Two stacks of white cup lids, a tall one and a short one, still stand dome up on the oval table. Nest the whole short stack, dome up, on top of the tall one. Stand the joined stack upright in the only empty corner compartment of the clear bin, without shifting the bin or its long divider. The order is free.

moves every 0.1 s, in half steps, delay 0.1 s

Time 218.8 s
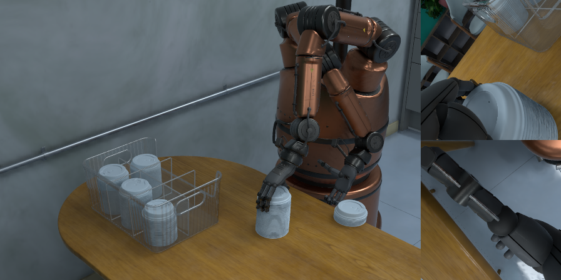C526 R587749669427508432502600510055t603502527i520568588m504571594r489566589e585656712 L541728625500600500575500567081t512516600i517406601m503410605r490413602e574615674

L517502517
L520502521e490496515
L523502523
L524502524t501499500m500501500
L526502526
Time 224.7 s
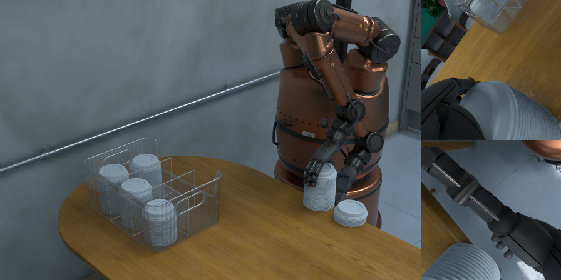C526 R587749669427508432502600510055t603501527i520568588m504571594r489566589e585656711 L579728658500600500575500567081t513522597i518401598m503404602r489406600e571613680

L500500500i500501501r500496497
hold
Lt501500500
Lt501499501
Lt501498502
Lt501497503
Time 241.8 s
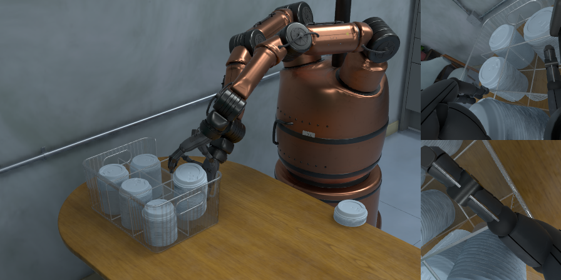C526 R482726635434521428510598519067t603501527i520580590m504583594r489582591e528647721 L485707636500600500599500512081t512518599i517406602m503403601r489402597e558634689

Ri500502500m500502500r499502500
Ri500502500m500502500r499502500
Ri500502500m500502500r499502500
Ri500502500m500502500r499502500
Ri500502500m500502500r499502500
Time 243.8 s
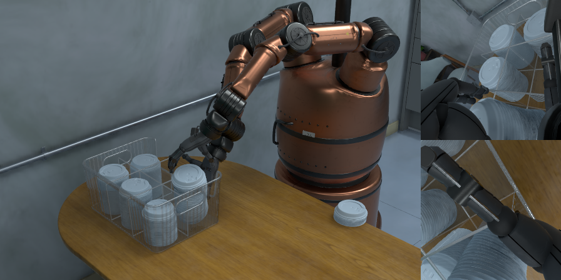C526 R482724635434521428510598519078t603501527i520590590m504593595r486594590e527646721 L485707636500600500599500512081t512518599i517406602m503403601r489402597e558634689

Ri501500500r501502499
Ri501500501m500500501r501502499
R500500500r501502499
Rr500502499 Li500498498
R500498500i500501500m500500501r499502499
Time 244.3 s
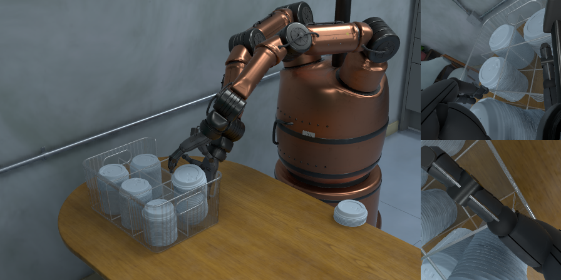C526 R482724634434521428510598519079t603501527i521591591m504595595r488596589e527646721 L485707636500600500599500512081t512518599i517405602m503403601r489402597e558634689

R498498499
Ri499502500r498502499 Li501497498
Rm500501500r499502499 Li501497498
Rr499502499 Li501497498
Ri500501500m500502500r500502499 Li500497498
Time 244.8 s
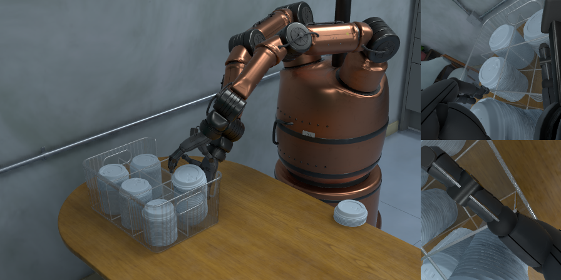C526 R481724634434521428510598519081t603501527i520593591m504596596r486598588e527647721 L485707636500600500599500512081t512518599i518406602m503403601r489402597e558634689

Rr501502499 Li500497498
Ri501501500m499501500 Li500497498
Rm499501500 Li500497498
R500500500 Li500497498
Rm500499501r500501500 Li500497498
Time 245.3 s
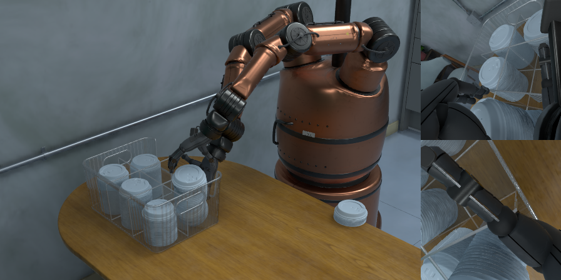C526 R481724634434521428510598519081t603501527i521594591m503599595r487600587e527647721 L485707636500600500599500512081t512518599i518407602m503403601r489402597e558634689

Rm501499501 Li500497497
Rr499500501 Li500497497
Rm501500501 Li500497497
Li500497497
Rr499500500 Li500497497r500501501
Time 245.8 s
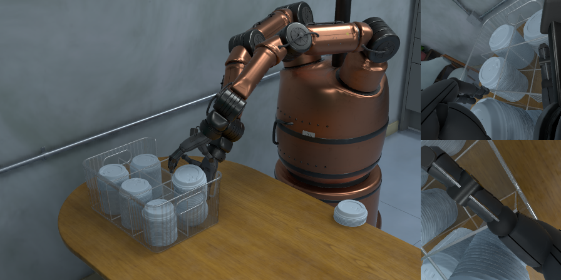C526 R481724634434521428510598519081t603501527i521594591m504599596r486601587e527647721 L485707636500600500599500512081t512518599i517407602m503403601r489402597e558634689

Rm500501500r499501500 Li500497497
Rm499502500r500501500 Li501497497
Rr501502499
Rr501502499 Lr500501501
Rm500502500 Li500498499
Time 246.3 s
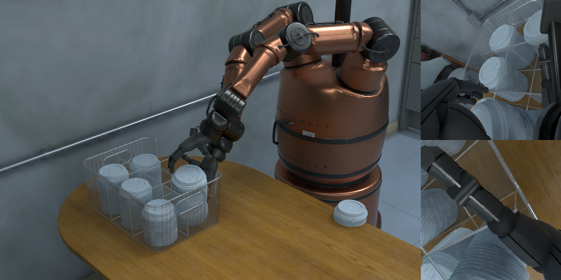C526 R481724634434521428510598519081t603501527i521594591m504601597r486602587e527647721 L485707636500600500599500512081t512518599i518405600m503403601r489403598e558634689

Ri499500500
Ri499500501
Rm500502500r500499501 Lr500501501
hold
Ri499500500
Ri500501500m500502499r500501500 Lr500499500
hold
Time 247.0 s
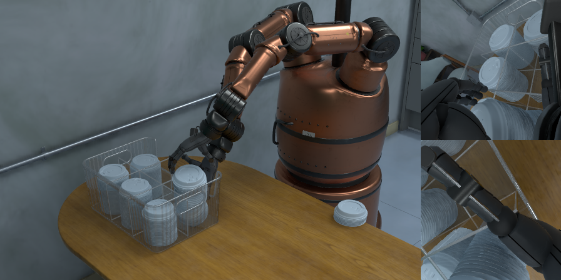C526 R481724634434521428510598519081t603501527i520595591m504604597r487603587e527647721 L485707636500600500599500512081t512518599i518403600m503403601r489405600e558634689

Ri501501500
Ri501501500r500501500 Lr499499500
hold
Ri500501500r499501500
Ri500501500r499501499
Ri500501500r499501499
Ri500501500r499501499
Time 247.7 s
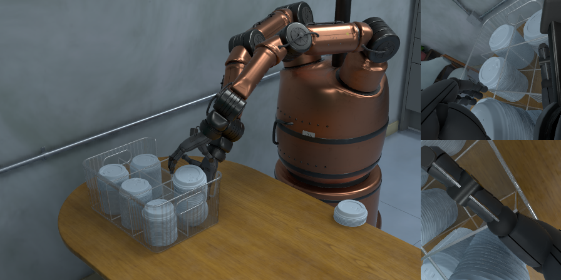C526 R481724634434521428510598519081t603501526i521597591m504606596r486605587e527647721 L485707636500600500599500512081t512518599i518403600m503403601r488403600e558634689

Ri500501500r500501500
Ri500501500r500500501
Ri500501500r501500501
Ri500502500m500501500r501500501
Rr501501501
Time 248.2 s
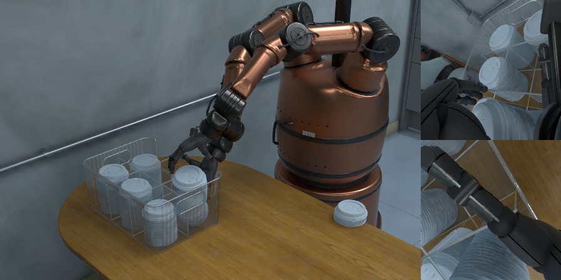C526 R481724634434521428510598519081t603501526i521599591m504606596r486606587e527647721 L485707636500600500599500512081t512518599i518403600m503403601r488403600e558634689

R498498499i500502500m500501500r501501500
Ri500502499m500501500r500502499
Ri500502499m500501500r499503498
Ri500502500m500501500r498503498
Rm500501500r497503499
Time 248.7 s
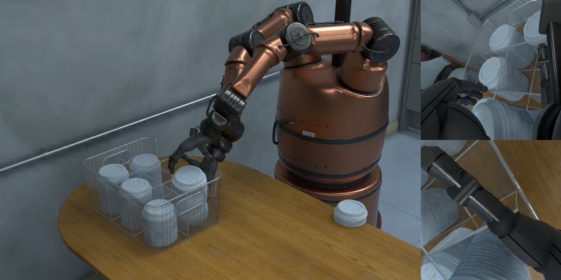C526 R481724634434521428510598519081t603501526i521603590m504608596r486610585e527647721 L485707636500600500599500512081t512518599i518403600m503403601r488403600e558634689

Ri500501500m500501500
Ri500502499m500502500r499501500
Rr501501500
Rm500502500r503501500
Ri500501500m500502500r504500501
Ri500505498m500507498r504504499
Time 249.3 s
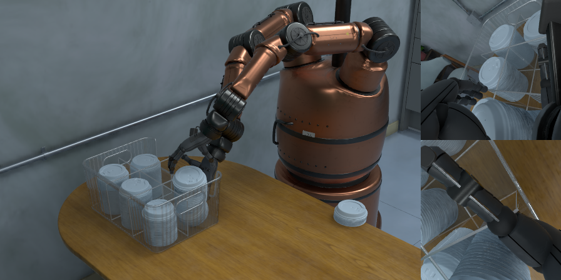C526 R481724634434521428510598519081t603501526i521606590m504610596r485613584e527647721 L485707636500600500599500512081t512518599i518403600m503403601r488403600e558634689

Ri500505498m500507498r501505498
Ri501505498m500507497r497506497
Ri501505498m500507496r496506495
Ri501505498m500507495r497504497
Ri500505497m500507495r499501498
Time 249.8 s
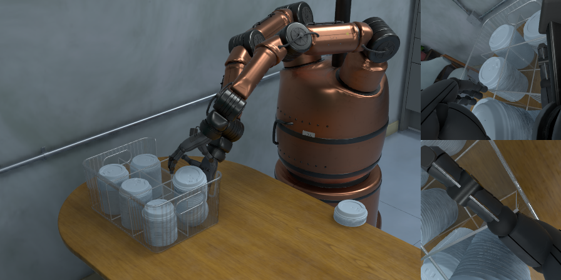C526 R481724634434521428510598519081t603501526i522612587m504619593r486620582e527647721 L485707636500600500599500512081t512518599i518403600m503403601r488403600e558634689

Ri500505496m501506495
Ri500505496m501504496r500499500
Rm501504496
Ri500501499m500503497
Rm499501499
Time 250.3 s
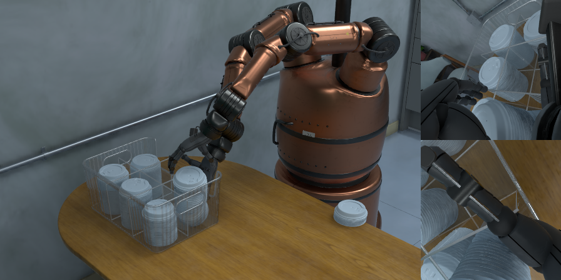C526 R481724634434521428510598519081t603501526i522621581m504630584r485622579e527647721 L485707636500600500599500512081t512518599i518403600m503403601r488403600e558634689

Rm498497504
Rm498493508
Rm498493507
Rm499496503
Rm500498500
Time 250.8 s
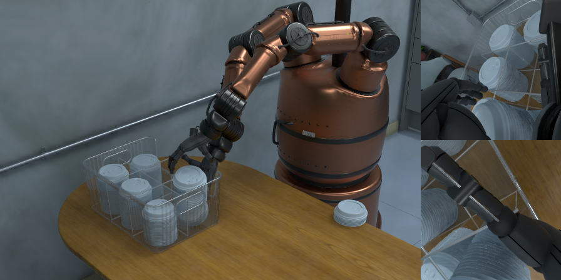C526 R481724634434521428510598519081t603501526i522620581m503627588r485622579e527647721 L485707636500600500599500512081t512518599i518403600m503403601r488403600e558634689

Rm501503497
Rm503506494
Rm503505495
Rm503504496
Rm500501500
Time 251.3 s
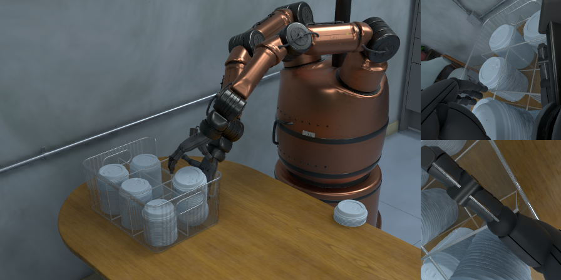C526 R481724634434521428510598519081t603501526i522621581m505630584r485622579e527647721 L485707636500600500599500512081t512518599i518403600m503403601r488403600e558634689

Rm498498503
Rm496494508
Rm495492508
Rm496494505
Rm498499500
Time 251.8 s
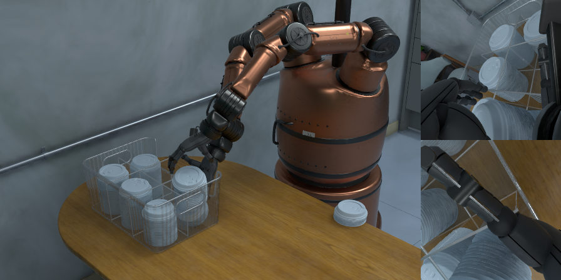C526 R481724634434521428510598519081t603501526i522621581m502628588r485622579e527647721 L485707636500600500599500512081t512518599i518403600m503403601r488403600e558634689

Rm501503496
Rm504506493
Rm507507492
Rm506505495
Rm501500501r500500501
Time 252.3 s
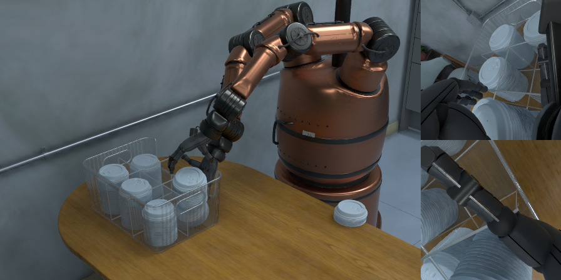C526 R481724634434521428510598519081t603501526i522621581m504630583r485622579e527647721 L485707636500600500599500512081t512518599i518403600m503403601r488403600e558634689

Rm497497505 L500496500
R499500502502500497500m495494507 L502488501
R496502502503500495500m494494506 L504478501
R495502504503500495500m494500500 L510462497
R496502502505500496500m496507491 L517450493
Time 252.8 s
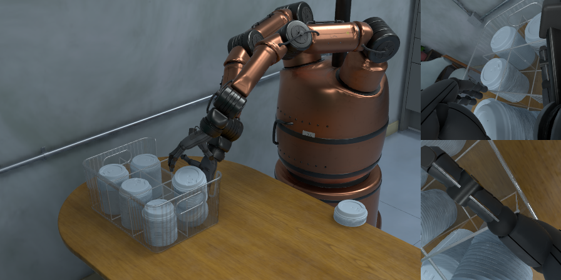C526 R481725634435523428512597520081t603501526i522621581m503627588r485622580e527648722 L485705636500600500599500512081t512518599i518403600m503403601r488403600e558632690

R496502502505500496500m500507491 L527446489
R496504502506500495500m505506491 L532450489
R495504504506500495500m509506490 L527462492
R496504502506500495500m510505490 L518476495
R497504500506500495500m502499501r500500499
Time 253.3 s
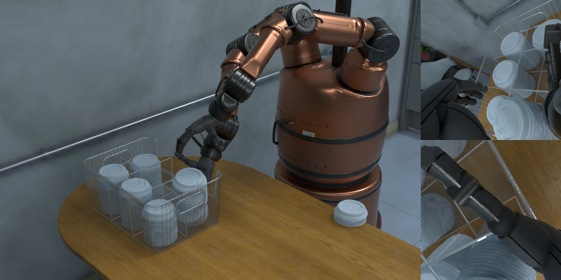C526 R480726635436529429516596525081t603501526i522621581m502633581r485622580e525651723 L491693634500600500599500512081t512518599i518403600m503403601r488403600e560621691

R499504502506500495500m497495507 L503496500
R500506500506500495500r500501498
R500506500506500495500m497499501r500502497
R501504498506500495500m496504494r501503496
R501504498506500495500m495506490r501503496
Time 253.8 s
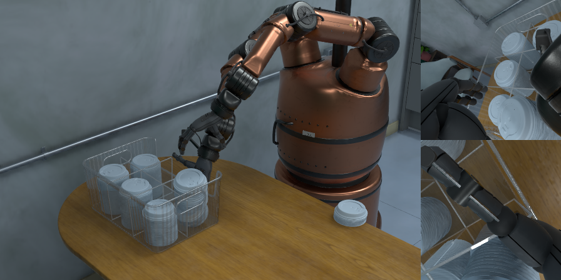C526 R479728635437537431521593531081t603501526i522621581m505629586r485621580e528657722 L493691634500600500599500512081t512518599i518403600m503403601r488403600e560619691

R501502498503500495500r500503496
R502502501502500497500m498506490r499503498e533534491
R502502504504500498500m502506490r498501500e529524493
Rm506506490r497499503e514510498
Rm505499501r498496504
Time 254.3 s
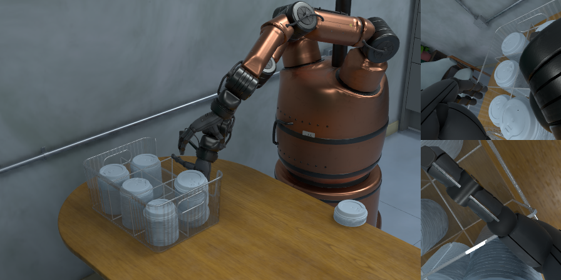C526 R479729635439542433524591534081t603501526i522621581m500634578r485624577e536666720 L493691634500600500599500512081t512518599i518403600m503403601r488403600e560619691

R499500502m502494509r499495505
Rm499489515r501496503
R499500502501500498500r502497501
R500500503m499497504r504499499
R499500504501500498500r504502496
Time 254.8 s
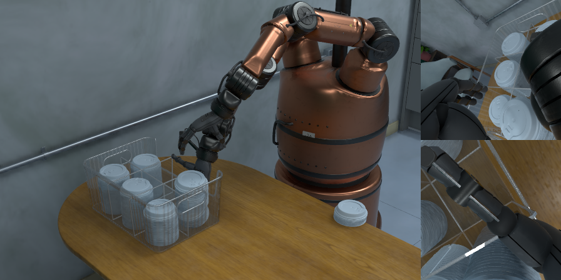C526 R479729635439543433525590535081t603501526i522621581m504630585r483619582e535666720 L493691634500600500599500512081t512518599i518403600m503403601r488403600e560619691

Rr504506492
Rr502509490
Rr499507494
Rm500500499r496503499
Rr493498504
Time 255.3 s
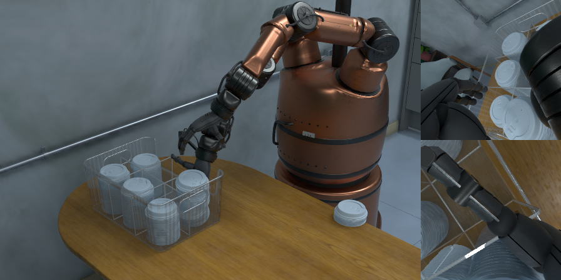C526 R478729636439544433525590536081t603501526i522621581m504629586r488624576e535666720 L493691633500600500599500512081t512518599i518403600m503403601r488403600e560620691

Rr496496506
Rr500496504e512506496
Rr503498503
Rm500500501
hold
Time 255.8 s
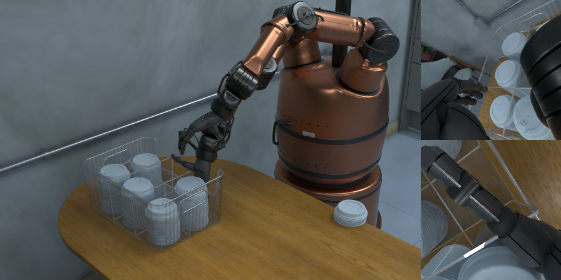C526 R479729636440544433526590536081t603501526i522621581m504629585r483622580e537667720 L493691634500600500599500512081t512518599i518403600m503403601r488403600e560619691

Rr501500501
R501494498e482488505
R501488498e458466512
R500486503r500499501
R501484506r499498502
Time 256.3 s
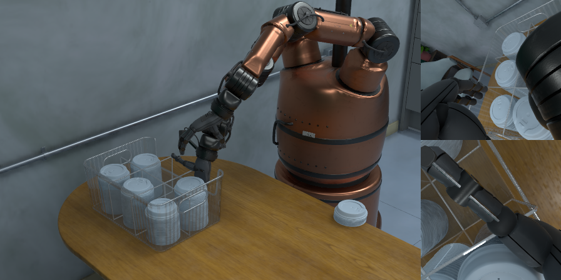C526 R479728635440544433525590536081t603501526i522621581m504629586r485623580e532663721 L493691633500600500599500512081t512518599i518403600m503403601r488403600e560620691

R502482501
R502484501
R500490503r501500500
hold
R500498500
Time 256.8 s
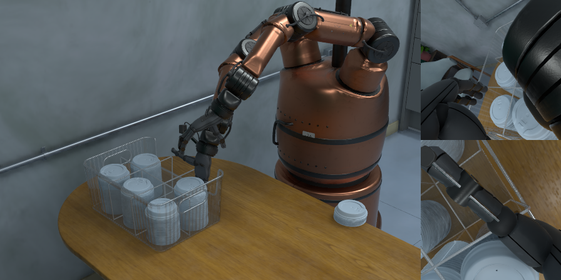C526 R479725636440544433526590536081t603501526i522621581m504629586r485621582e526656723 L493691634500600500599500512081t512518599i518403600m503403601r488403600e560619691

hold
hold
hold
R503498502 L512500496506496499500t500495503i500507504m500508504r501514502
R505498503 L527502492513490499500t500489506i500512506m500513504r501519502
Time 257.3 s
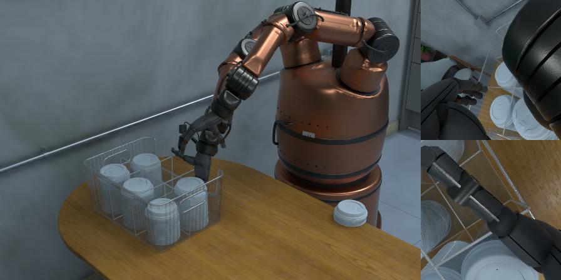C526 R479724636440544433526590536081t603501526i522621581m504629586r486621582e526656723 L493691634500600501599500512081t512518599i518403600m503403601r488403600e560620691

R505498503 L547504489520484499500i500513505m500513503r501515501
R503498502 L561504486526480498500t500489503i500513502m500511501r500511500
R502490501 L567504484529478496500t500490501i500513500m500512500
R502484504 L570504483529476496500m500505500
R502474504 L568506487528476498500t500495500m500505500
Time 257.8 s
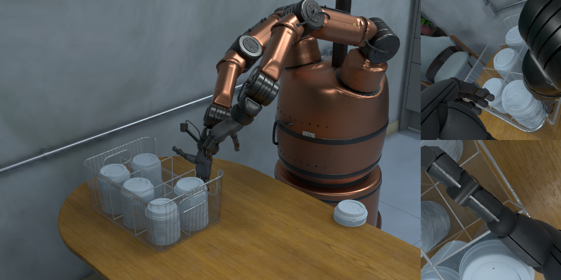C526 R480724637440544433526590536081t603501526i522621581m504629586r486621582e524654724 L506692631500598520596494527070t512504605i518422606m503420605r489424602e564616686

R505464503 L567506491528478498500t500495500m500503500
R505458503 L568508494530478499500t500498500i500501500m500501500
R504454505 L564508496530476499500t500494500i500503500m500501500
R505442506 L562508499527476499500t500497500i500500501m500501500
R505432506 L562510502527476499500t500494500i500502500m500502500
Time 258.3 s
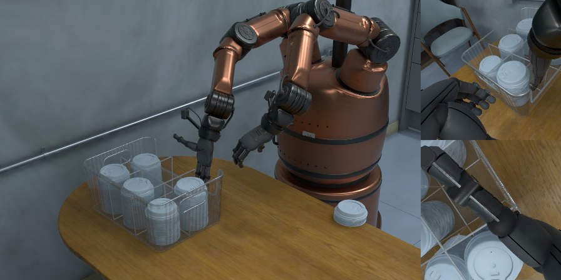C526 R481714638440544433526590536081t603501526i522621581m504629586r486621582e520644726 L524694629494589546588482545058t512497604i518427605m503425605r489425602e571613679

R506426509 L564510506529476501500t501500500i500499500m500501500
R505430511 L563510507529476501500t500501500
R496444517493492503500 L560512508529474501500
R488462521488484504500 L556512510528474502500i500499500
R483476525484476506500 L554512513527476504500
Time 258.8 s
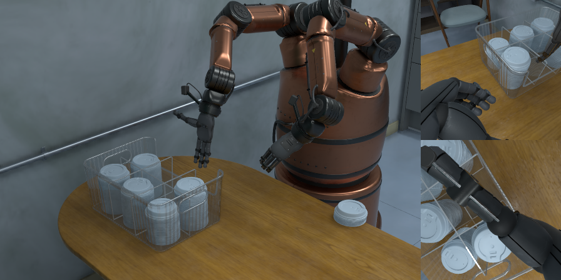C526 R481695641442541430523591534081t603501526i522621581m504629586r486621582e515629732 L542697631478571567574467559056t513495605i518427605m503426605r489425602e578611674

R483484525483472507500 L554512513527476504500
R481488528481470506500 L554512513528474502500
R478490531480470508500 L552512517528474502500
R477490530480470508500 L551512518527474504500
R477492530481470506500 L549514517525474506500e521508480
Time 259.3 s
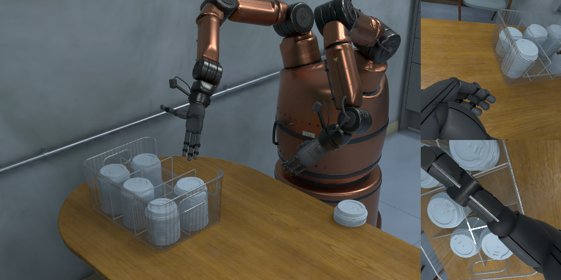C526 R477691647459525413511597523081t603501526i522621581m504629586r486621582e505621748 L555699635461554575561455565056t513495605i518427605m503426605r489425602e585610668

R479492530481470506500 L545514517525474506500e519512479
R478492531481470506500 L543514518527474507500e522512479
R478492528481470506500 L543514518527474507500
R479494527481472506500 L545516519525474506500
R476492527480472508500 L541514519524474507500
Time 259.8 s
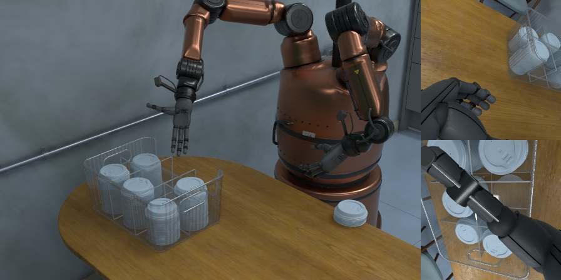C526 R471688655487505401500600505081t603501526i522621581m504629586r486621582e495625765 L568703640437530572546440565056t513495605i518427605m503426605r489425602e591613662

R479492527481474506500 L539514518524474507500
R483492520487480505500 L539516518523474509500
R492494511491486506500 L537516516523472509500
R498496506 L537516516525472510500
R499498502 L536516518525474510500
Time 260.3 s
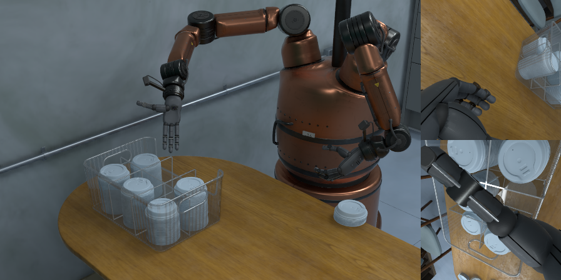C526 R468686661505492400495600491081t603501526i522621581m504629586r486621582e489648780 L578707644419509557535428560056t513495605i518427605m503426605r489425602e600618656

L536516515523472509500
L533516516522472510500e527532482
L533518516521472512500e527538482
L532518513521472512500
L531518512521472512500
